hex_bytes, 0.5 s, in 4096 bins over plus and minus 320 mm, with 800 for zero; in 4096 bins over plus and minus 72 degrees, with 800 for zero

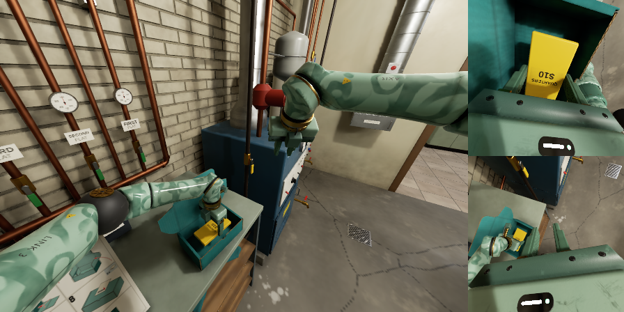R 149 211 427, 4 88 48, 100 -1 -8, 28. L -82 553 427, -1 100 -1, 73 0 -68, 70. Base. Head 5 28. Camera 1477, 0 47 88, 100 0 0

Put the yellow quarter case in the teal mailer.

800800800800800800BEB7FE7D89797FD7FD801466800800800800800
